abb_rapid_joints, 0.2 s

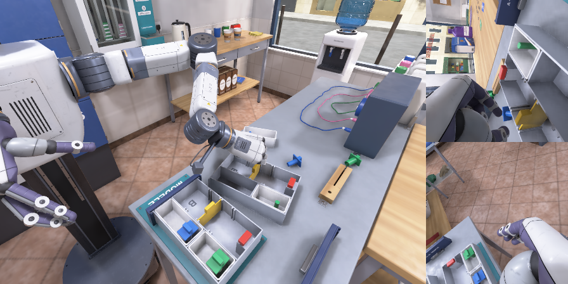R joints 113 23 -87 133 -114 90 3, 433 44 1171, 39 73 -56, 67 -64 -36, 96, tips 15 -12 123, 21 106 124, 4 106 125, -13 107 122, -28 104 102. L joints 103 70 -119 118 30 -89 55, 510 464 984, -9 68 -73, -98 -19 -6, 6, tips 15 -32 124, 15 -63 125, 6 -42 71, -10 -40 63, -22 -40 56. Torso joints 703. Base. Camera 744 38 1424, -55 56 -62, 71 70 -1
T_ROB_R: MoveAbsJ [112.8,23.4,-86.5,133.1,-114.2,89.7,3.0], vmax, fine, tool0;
T_ROB_R: g_MoveTo 96.0;
T_ROB_R: Set_thumb [14.9,-12.0,123.1];
T_ROB_R: Set_index [21.1,105.6,124.2];
T_ROB_R: Set_middle [3.9,106.3,125.3];
T_ROB_R: Set_ring [-12.6,106.7,121.6];
T_ROB_R: Set_little [-28.2,104.4,102.2];
T_ROB_L: MoveAbsJ [103.1,69.6,-119.0,118.5,30.3,-88.9,54.6], vmax, fine, tool0;
T_ROB_L: g_MoveTo 5.8;
T_ROB_L: Set_thumb [14.6,-31.6,123.8];
T_ROB_L: Set_index [15.5,-62.8,125.4];
T_ROB_L: Set_middle [6.4,-42.2,71.3];
T_ROB_L: Set_ring [-9.7,-39.7,62.6];
T_ROB_L: Set_little [-21.5,-39.6,56.4];
Set_torso [702.6];
Set_base [0.0,0.0,0.0];

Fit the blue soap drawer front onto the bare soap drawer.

T_ROB_L: MoveAbsJ [103.1,69.5,-119.1,118.4,30.3,-88.9,54.6], vmax, fine, tool0;
T_ROB_L: g_MoveTo 8.0;
T_ROB_L: Set_thumb [14.6,-29.6,124.8];
T_ROB_L: Set_index [15.5,-64.8,126.4];
T_ROB_L: Set_middle [6.4,-42.2,73.7];
T_ROB_L: Set_ring [-9.8,-39.0,63.8];
T_ROB_L: Set_little [-21.4,-39.6,57.0];
Set_base [0.0,-0.1,0.0];
